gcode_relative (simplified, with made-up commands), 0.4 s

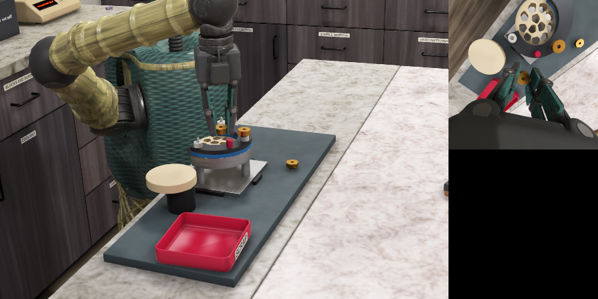R 842 -135 1200, -1 0 -100, 22 97 0, 21. Camera 2058 -536 1700, -87 29 -40, 34 94 -5

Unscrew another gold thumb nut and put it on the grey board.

G91 G1 X60.8 Y25.7 Z-24.8 A0.0 B-0.1 C-48.2 S0.0
